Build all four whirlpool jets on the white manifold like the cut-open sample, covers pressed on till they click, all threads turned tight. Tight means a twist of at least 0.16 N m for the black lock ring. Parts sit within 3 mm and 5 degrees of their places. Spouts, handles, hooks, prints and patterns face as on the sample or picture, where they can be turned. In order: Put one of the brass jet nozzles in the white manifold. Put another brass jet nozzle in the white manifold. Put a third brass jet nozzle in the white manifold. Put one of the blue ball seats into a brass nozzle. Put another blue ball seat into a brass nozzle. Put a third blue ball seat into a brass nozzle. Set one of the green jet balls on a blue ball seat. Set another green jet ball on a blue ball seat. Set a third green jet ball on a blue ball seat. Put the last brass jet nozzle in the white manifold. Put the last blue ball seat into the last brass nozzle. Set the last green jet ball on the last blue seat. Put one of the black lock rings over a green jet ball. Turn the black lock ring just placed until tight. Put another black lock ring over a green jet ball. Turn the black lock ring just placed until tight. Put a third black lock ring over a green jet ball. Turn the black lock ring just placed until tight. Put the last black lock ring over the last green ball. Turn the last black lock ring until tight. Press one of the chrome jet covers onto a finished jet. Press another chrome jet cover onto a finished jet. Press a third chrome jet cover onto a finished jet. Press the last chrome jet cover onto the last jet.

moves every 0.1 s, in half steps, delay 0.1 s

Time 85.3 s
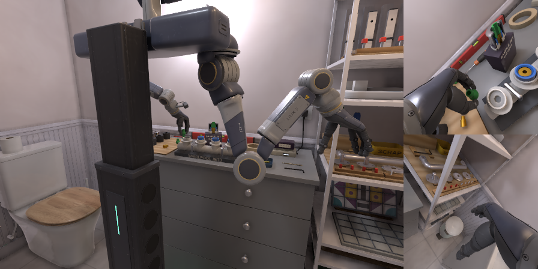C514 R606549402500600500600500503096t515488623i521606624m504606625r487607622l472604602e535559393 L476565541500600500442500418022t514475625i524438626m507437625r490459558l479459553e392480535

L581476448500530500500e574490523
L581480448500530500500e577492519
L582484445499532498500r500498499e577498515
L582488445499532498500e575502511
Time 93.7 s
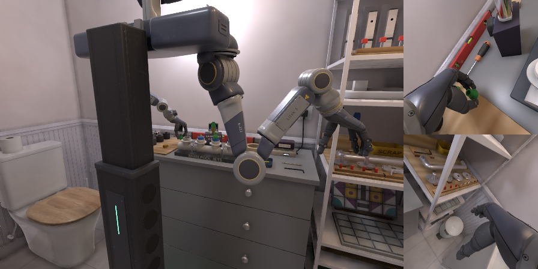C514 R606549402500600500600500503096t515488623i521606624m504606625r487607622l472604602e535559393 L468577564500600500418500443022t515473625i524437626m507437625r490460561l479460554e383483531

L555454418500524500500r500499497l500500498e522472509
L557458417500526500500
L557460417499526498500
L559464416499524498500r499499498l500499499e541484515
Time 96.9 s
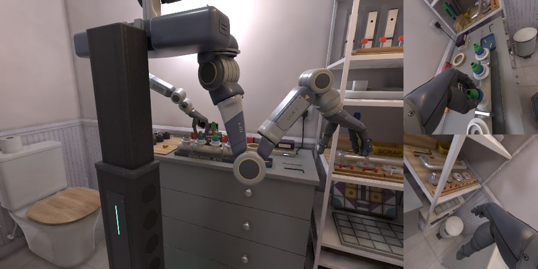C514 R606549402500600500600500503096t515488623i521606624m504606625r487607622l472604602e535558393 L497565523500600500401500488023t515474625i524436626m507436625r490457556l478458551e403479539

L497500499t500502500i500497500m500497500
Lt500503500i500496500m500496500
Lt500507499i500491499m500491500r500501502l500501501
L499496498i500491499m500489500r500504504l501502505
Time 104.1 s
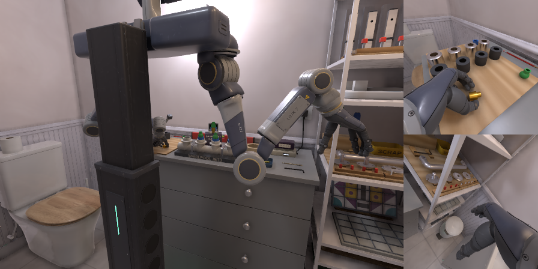C514 R606549402500600500600500503096t515488623i521606624m504606625r487607622l472604602e535558393 L440589553534582547581500441029t515474625i523431626m506431625r490460566l478461560e372544488

Lt500494500i500507500m500505500
Li500507500m500506500
Lt500496500i500506500
Lt500500499i500502499m499507499
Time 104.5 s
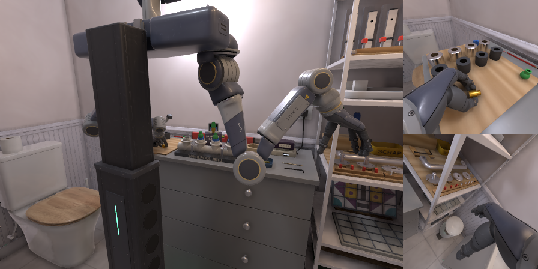C514 R606549402500600500600500503096t515488623i521606624m504606625r487607622l472604602e535558393 L440589553534582547581500442018t515469625i524438626m507433626r490460566l478461560e372544488

Lm499507499
Lm499507499
Lm500507499
Lt500501500m500507499
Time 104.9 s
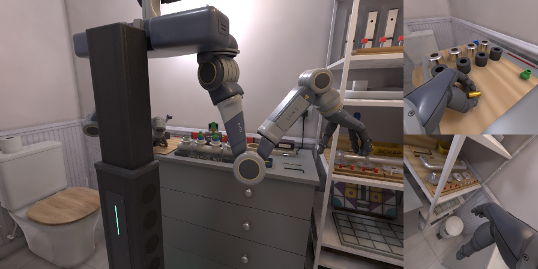C514 R606549402500600500600500503096t515488623i521606624m504606625r487607622l472604602e535558393 L440589554533582547581500442018t515470624i524439625m507435626r490460566l478461560e372544488

Lt500499500m500503499
Lt500493499i500502500m499504498r500500499l501500499
Lt501489497i499504499m499505497r500500497l501500497
Lt501489497i499505498m499507497
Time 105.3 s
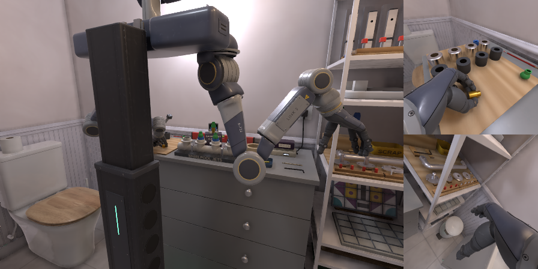C514 R606549402500600500600500503096t515488623i521606624m504606625r487607622l472604602e535559393 L440589554534582547581500442016t515469624i524439625m507436626r490460565l479461559e372544488

L501500497i499506498m499508497r500500497l501500497
L501498497r500500497
Lr500500497l501500498
L499494498t500493498i500503499m500504499r500500497l500500498
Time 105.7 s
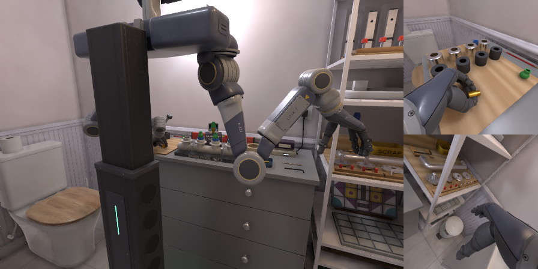C514 R606549402500600500600500503096t515488623i521606624m504606625r487607622l472604602e535559393 L440589553534582546581500441014t515468624i523440625m506438625r490460562l479461556e372544488

L499492498r500500497l500500498
L500492500l500500498
L500490500499500503500r500499498l500499498
L497488499497502504500
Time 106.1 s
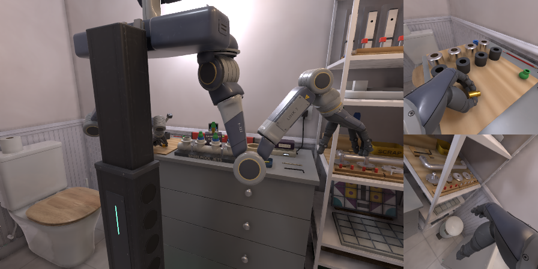C514 R606549402500600500600500503096t515488623i521606624m504606625r487607622l472604602e535558393 L441588553534582546581500441014t515468624i524441625m506437626r490460558l479460553e373544488

L498484501492504506500
L499480503485506510500m500505498r499499499l500499499
L500478504480510514500t500491498i499503499m500506498
L501476506478512518500t500490497i499504499r500499499l500499499
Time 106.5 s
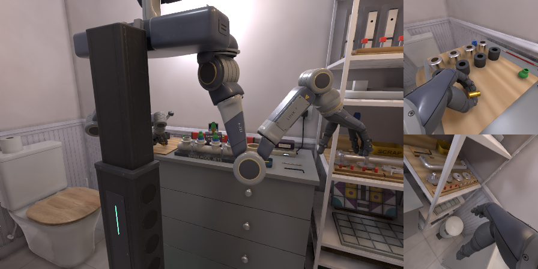C514 R606549402500600500600500503096t515488623i521606624m504606625r487607622l472604602e535558393 L441584554530588538579500438014t515468624i524441625m507437626r490459557l478459552e374544492

L501474506477514521500t501489497r500498499
L502472508477514521500e518484554
L501472511480512522500
L499472512480512522500
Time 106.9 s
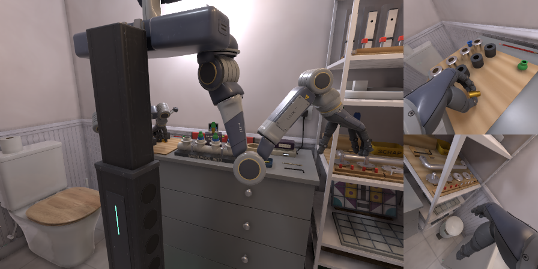C514 R606549402500600500600500503096t515488623i521606624m504606625r487607622l472604602e535559393 L441580555520596521573500431014t515468624i523441625m507438626r490457556l478458551e377542500

L500474513478512522500
L501478515479514524500
L500482518480514523500
L501486520480512523500
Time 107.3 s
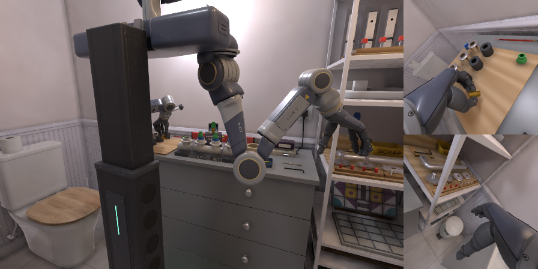C514 R606549402500600500600500503096t515488623i521606624m504606625r487607622l472604602e535559393 L440574558501600501564500424014t515468624i523441625m507438626r490457556l478458551e385536515

L501488520481512525500e529464548
L501492520483514524500e527464545
L500494522483514524500
L500496522483512524500
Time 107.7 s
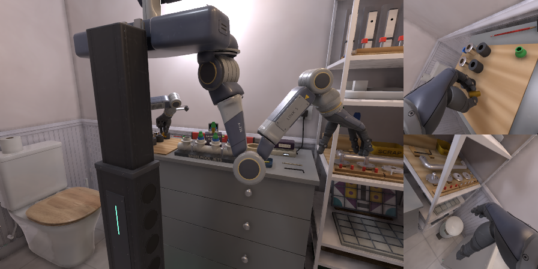C514 R606549402500600500600500503096t515488623i521606624m504606625r487607622l472604602e535559393 L440572562482597487557500417014t515468624i523441625m507438626r490457556l478458551e391528525

L501500520484512526500
L502502517485514528500
L501502515487514527500e536464531
L501504511487512527500e538460530
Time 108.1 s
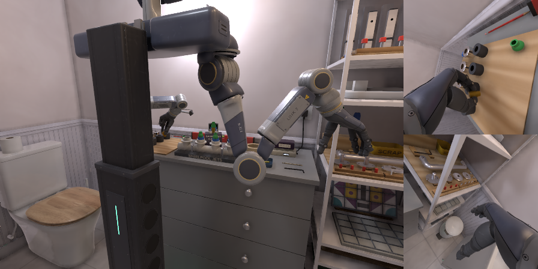C514 R606549402500600500600500503096t515488623i521606624m504606625r487607622l472604602e535559393 L440572566463590479549500413014t515468624i523441625m507438626r490457556l478458551e397524530

L502502508487512527500e540464527
L503502505487512527500e540468522
L502502504489512523500
L499502503493508517500t500491497i500503499m499505498e528484511
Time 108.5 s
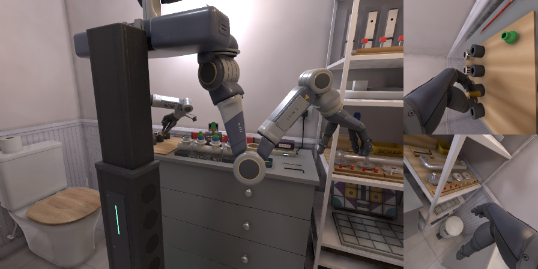C514 R606549402500600500600500503096t515488623i521606624m504606625r487607622l472604602e535558393 L440572568441576474540500408014t515468624i523441625m507438626r490457556l478458551e408515536

L498500501497504508500t500493498i500502499m499504498
hold
hold
L499510498499500503500m500504499
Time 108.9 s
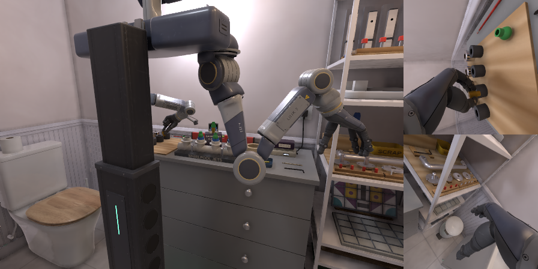C514 R606549402500600500600500503096t515488623i521606624m504606625r487607622l472604602e535558393 L440572569436572474537500407014t515468624i524440625m506437626r490457556l478458551e410514537

L499524498498500505500
L499540498496500509500
L500548500496500511500
L500542500498500510500
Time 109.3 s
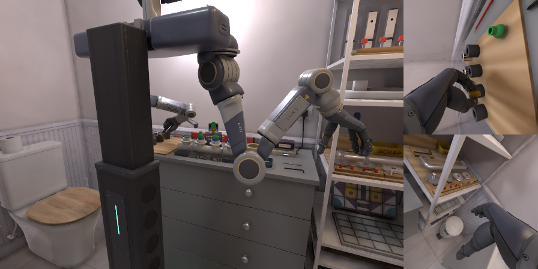C514 R606549402500600500600500503096t515488623i521606624m504606625r487607622l472604602e535558393 L440579569432568473537500407014t515468624i524440625m506437626r490457556l478458551e415518536

L499530498497500508500
L498522496
L499520498
L497516499
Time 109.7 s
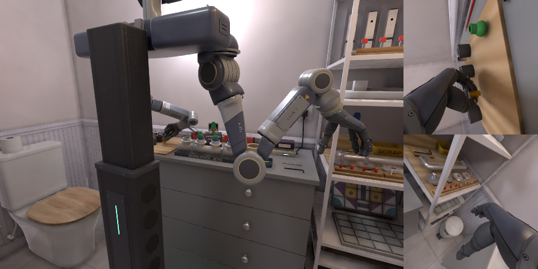C514 R606549402500600500600500503096t515488623i521606624m504606625r487607622l472604602e535558393 L440585569429564472537500407014t515468624i524440625m506437626r490457556l478458551e418521535

L497510499
hold
L499500498
hold
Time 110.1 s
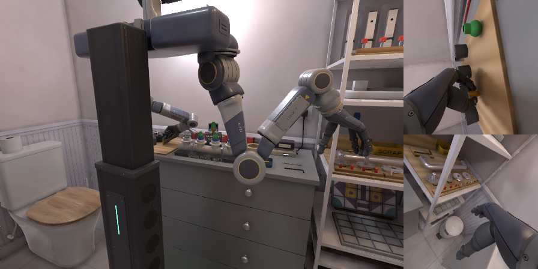C514 R606549402500600500600500503096t515488623i521606624m504606625r487607622l472604602e535558393 L440587569429564472537500407014t515468624i524440625m506437626r490457556l478458551e418522534

hold
Lt500495499m500503499
L497502499t500498500i500501500m500501500
Lt500501500i500499500m500499500
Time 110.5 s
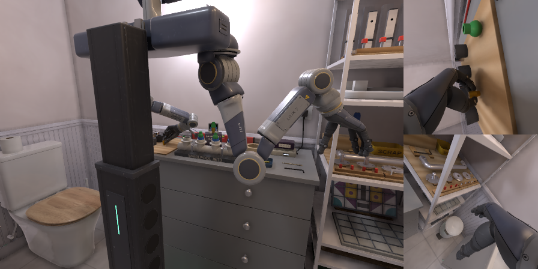C514 R606549402500600500600500503096t515488623i521606624m504606625r487607622l472604602e535558393 L440587569429564472537500407015t515469624i524440625m506437626r490457556l478458551e418522534

Lt500502500i500497500m500498500
Lt500503500i500496500m500496500
Lt500504500i500495500m500495500
L499498498t500507500i500492501m500492500r500502503l500502504
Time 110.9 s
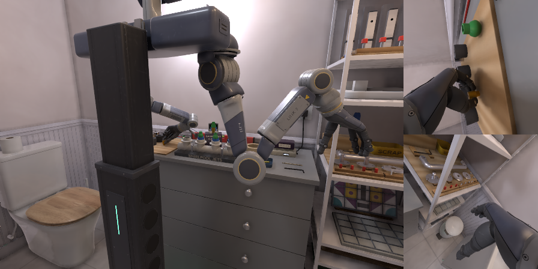C514 R606549402500600500600500503096t515488623i521606624m504606625r487607622l472604602e535558393 L440588569429564472537500407019t515471624i524438625m506435626r490457556l478458551e418522534

Li500493500m500495499r500502506l500501503
L499496498i500495500r500502506l501502506
L497494499r500500502
L497492499r500500502l500500503e497490504
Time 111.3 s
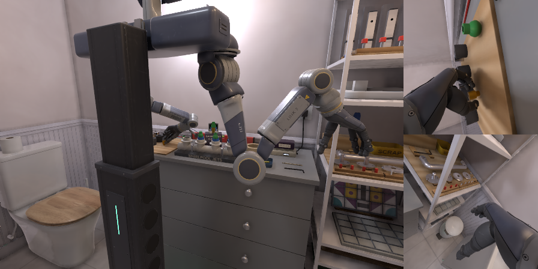C514 R606549402500600500600500503096t515488623i521606624m504606625r487607622l472604602e535558393 L440587569429564472537500407034t515477624i524429625m506428625r490459562l479461556e418522534

L497490499r500501503l500500502e498488505
L496488497502502495500
L496486496504504489500r500500502
L495484498506504481500r500500501l500500501
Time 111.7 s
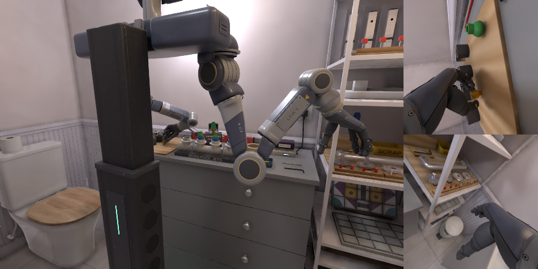C514 R606549402499600500600501503096t515488623i521606624m504606625r487607622l472604602e535559393 L440586569430566473536500407034t515478624i524429625m506428625r490460565l478461559e417520535

L492482497510506475500
L492480497510508470500i500499500r500500501
L494480496509508469500
L494480496510506470500
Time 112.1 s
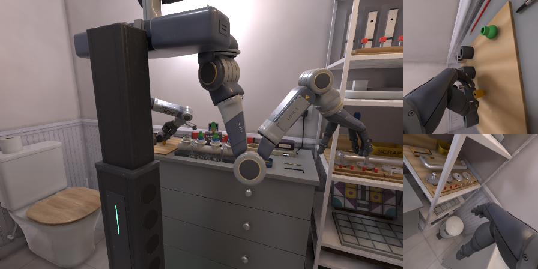C514 R606549402500600500600500503096t515488623i521606624m504606625r487607622l472604602e535559393 L439582569441579480532500405034t515478624i524429625m506428625r490460566l478461560e405519534

L491482496511506470500
L491484496509508469500e434492475
L494486496508508467500
L494488496508508467500
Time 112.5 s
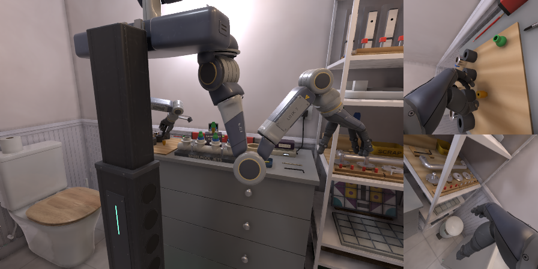C514 R606549402500600500600500503096t515488623i521606624m504606625r487607622l472604602e535559393 L438579568464593490525500403035t515478624i524428625m506428625r490460566l478461560e386517528

L492490497507508470500
L492490497507508470500
L494492496507506470500
L494494496506506472500
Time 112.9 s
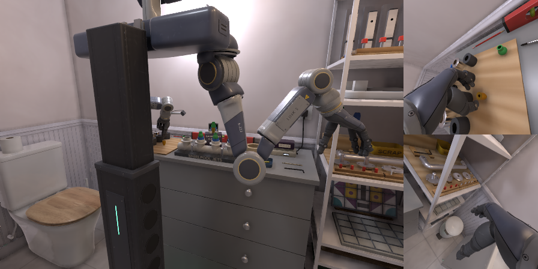C514 R606549402500600500600500503096t515488623i521606624m504606625r487607622l472604602e535559393 L438577568487599497520500402035t515478624i524428625m506428625r490460566l478461560e373519517

L496496497504506478500
hold
L497500499
hold
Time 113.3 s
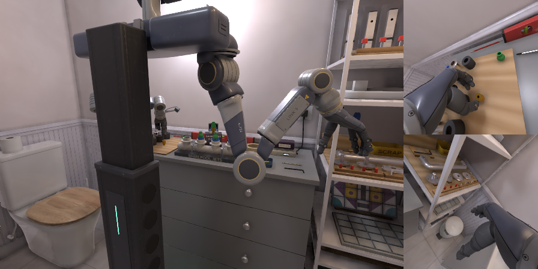C514 R606549402500600500600500503096t515488623i521606624m504606625r487607622l472604602e535559393 L438576568500600500517500401035t515478624i524428625m506428625r490460566l478461560e369521512

L499500498
hold
hold
hold
L499500498
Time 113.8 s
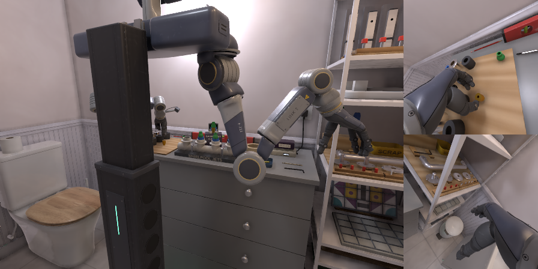C514 R606549402500600500600500503096t515488623i521606624m504606625r487607622l472604602e535559393 L438576568499600500517500401035t515478624i524428625m506428625r490460566l478461560e369521512

hold
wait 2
L496514497t500495500i500504500m500505500e499500498
L496528497e500506496
L496532497i500504500m500505500e501512493
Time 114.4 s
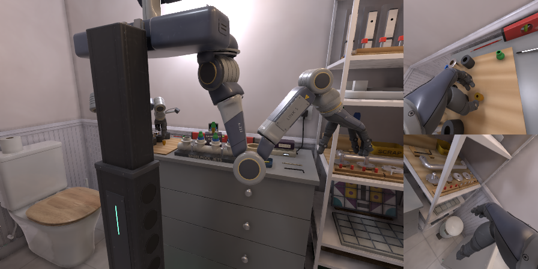C514 R606549402500600500600500503096t515488623i521606624m504606625r487607622l472604602e535558393 L438580568499600500517500401028t515474624i524431625m506432625r490460566l478461560e369521512

L497532499t500496500i500504500m500505500e501514493
L497524499t500496500m500505500e500510496
L499516498t500496500i500504500m500505500
Lt500496500i500504500m500505500
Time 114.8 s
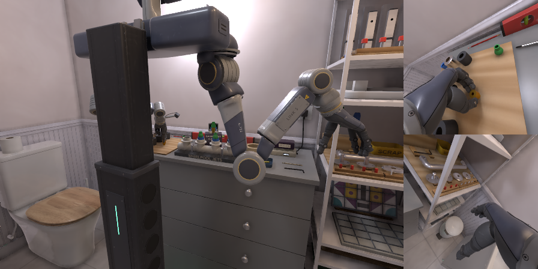C514 R606549402500600500600500503096t515488623i521606624m504606625r487607622l472604602e535559393 L437585568499600500517500401018t515470624i524435625m506438625r490460566l478461560e370524511

Lt500496500i500504500m500505500
Lt500501500i500504500m500501500
Lt500497499i499500500m500501499
L499500498t501492497i499501499m500503498r500500499l501500499
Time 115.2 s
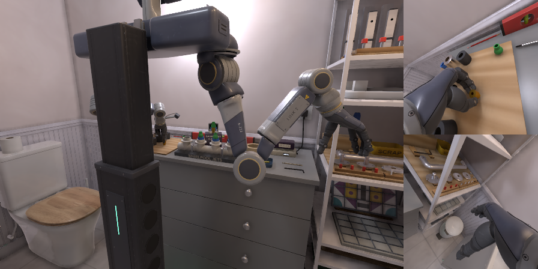C514 R606549402500600500600500503096t515488623i521606624m504606625r487607622l472604602e535559393 L437585568499600500517500401016t515470625i524438625m506440626r490460566l478461560e370524511

L499498498t501487497i499503499m500505498r500500497l501500497
L503486496499504498500t501488497i499505499
L511472490499508498500m500506498r500500497l501500497
L528456477502514499500i499506498r500500497
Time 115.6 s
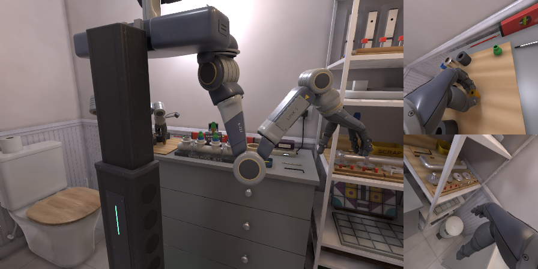C514 R606549402500600500600500503096t515488623i521606624m504606625r487607622l472604602e535559393 L438584568500600499515499401014t515467624i523437626m506440625r490460563l479461557e369523511

L549444464500518500500r500500497l500500498e511480526
L563442452500518500500r500500497l500500498e523480537
L573446445500518500500e536490540
L577450439500520500500r500499497l500499498e544494543
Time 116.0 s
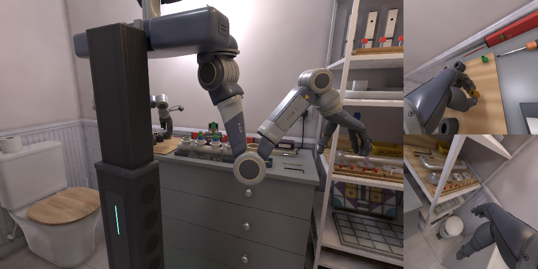C514 R606549402500600500600500503096t515488623i521606624m504606625r487607622l472604602e535559393 L450572559500600500502500400013t515467624i523438625m506440625r490460560l479461554e371520515

L574454433500520500500e551496544
L571460428500518500500e560498543
L569464424500518500500t500490497r500499499l500499498e566500543
L561474426500520500500e567502535
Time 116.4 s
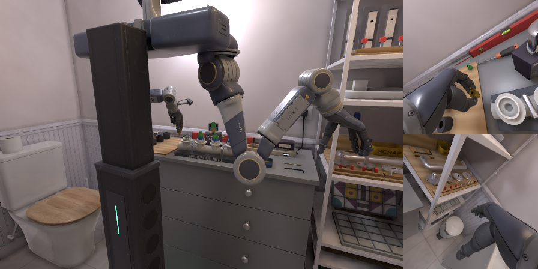C514 R606549402500600500600500503096t515488623i521606624m504606625r487607622l472604602e535558393 L468562542500600500485500401013t515467624i523438625m506440625r490459557l479459552e387519527

L553484433500518500500e562504529
L535496451499514498500r499499499l500499500
L520506472499512498500
L505506488
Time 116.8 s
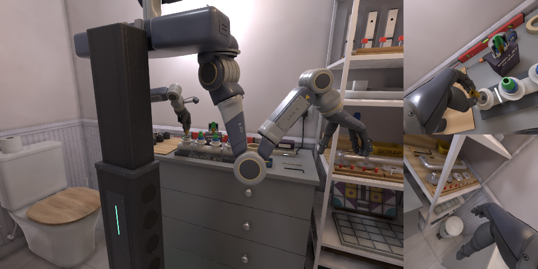C514 R606549402499600500600501503096t515488623i521606624m504606625r487607622l472604602e535559393 L477560531500600500474500404013t515468624i523438625m506441625r490458556l478458551e396520531

L498502496498502501500
hold
hold
hold
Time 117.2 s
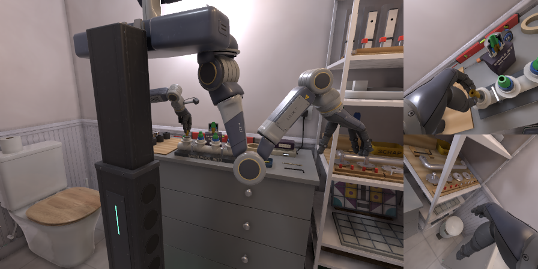C514 R606549402500600500600500503096t515488623i521606624m504606625r487607622l472604602e535559393 L477561531500600500473499404013t515468624i523438625m506441625r490458556l478458551e397520531

hold
hold
L498500501
hold
L497498499
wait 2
L497508499
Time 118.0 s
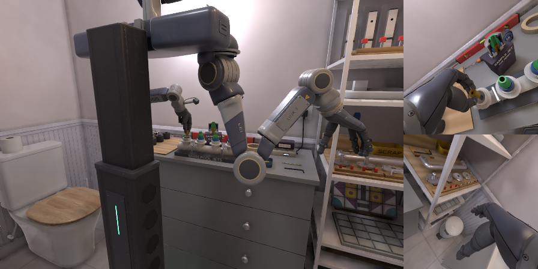C514 R606549402500600500600500503096t515488623i521606624m504606625r487607622l472604602e535559393 L477561531500600499473499404013t515468624i523438625m506441625r490458556l478458551e396520531

L495516498502502499500
L495520498502514499500
L496520497500526500500
L497518499500528500500e464484491
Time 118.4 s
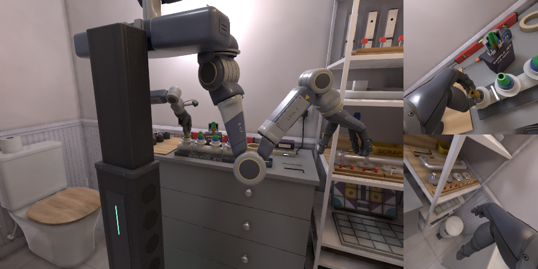C514 R606549402499600500600501503096t515488623i521606624m504606625r487607622l472604602e535559393 L477565531500600500466500406013t515468624i523438625m506441625r490458556l478458551e392520529

L497512499502530499500e464478491
L497508499500530500500e464478491
L497506499499528498500e468480489
L499504498499516498500
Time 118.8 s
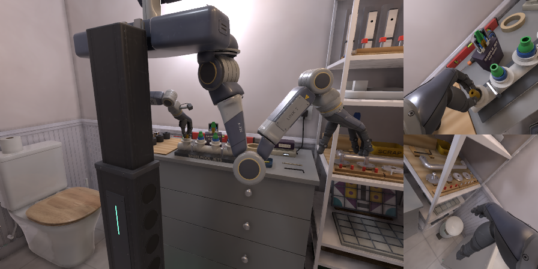C514 R606549402500600500600500503096t515488623i521606624m504606625r487607622l472604602e535558393 L477567531500600500445500416013t515468624i523438625m506441625r490458556l478458551e384516527

L499500498
hold
hold
L497500499500500500500t500495499i500502500m500503499
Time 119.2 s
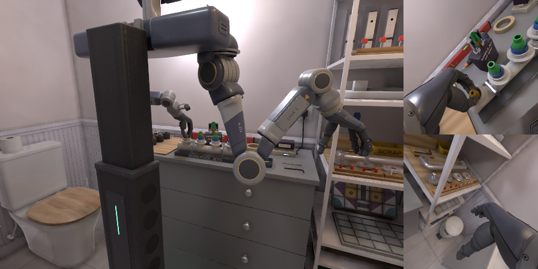C514 R606549402500600500600500503096t515488623i521606624m504606625r487607622l472604602e535558393 L477568531500600500442500419013t515468624i523438625m506441625r490458556l478458551e384515527

Lt500499500i500501500m500501500
L499500498t500501500i500499500m500499500
L499500498t500503500i500497500m500497500
Lt500504500i500496500m500495500
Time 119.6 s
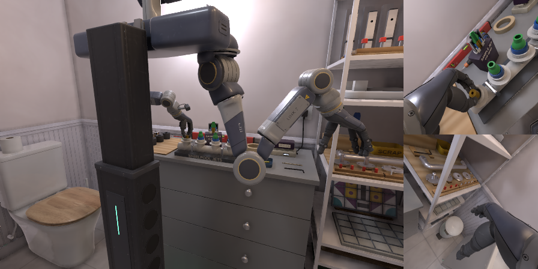C514 R606549402500600500600500503096t515488623i521606624m504606625r487607622l472604602e535558393 L477568531500600500442500419016t515469624i524437625m507439625r490458556l478458551e384515527

L497500499t500509500i500491500m500489500r500501502l500501501
L494494505t500520500i500480500m500478500r501503503l501502505
L486486516t500523500i500481500m500478499r500501506l500501503
L472482537502496499500t500511500i500493500m500490500r500500504l501502503
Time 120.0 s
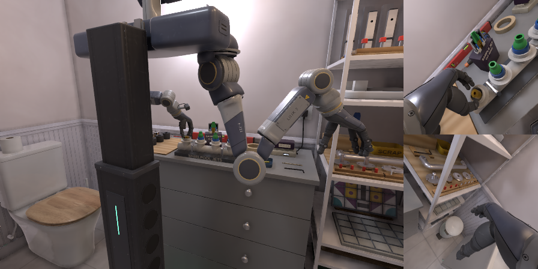C514 R606549402499600500600501503096t515488623i521606624m504606625r487607622l472604602e535558393 L476567533500600500442500419052t515486624i524419625m507419625r490460560l478460555e382514527

L454484555500490500500t500501500i500501500m500501500r500500503l501502503
L443490569500488500500r500500502e450470472
L438494576500488500500i500502500r500500502l500500502e452466471
L435496580500488500500t500499500r500500502e458474470
